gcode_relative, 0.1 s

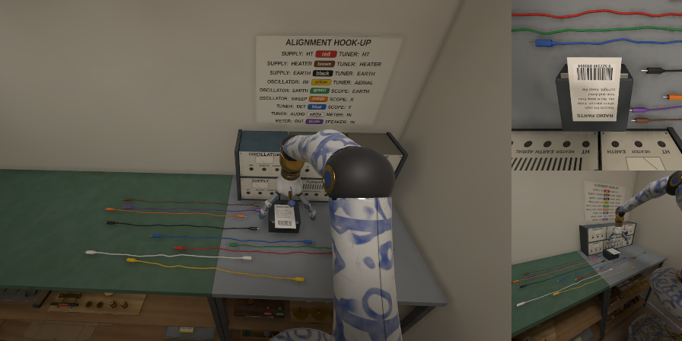R 577 57 157, 0 0 -100, 51 86 0, 142, tips 0 -98 136, 85 49 136, -85 49 136. Base. Head 1 39. Camera 25 153 767, 78 2 -63, 2 -100 0

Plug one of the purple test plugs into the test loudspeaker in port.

G91 G1 X10.6 Y0.0 Z-10.3
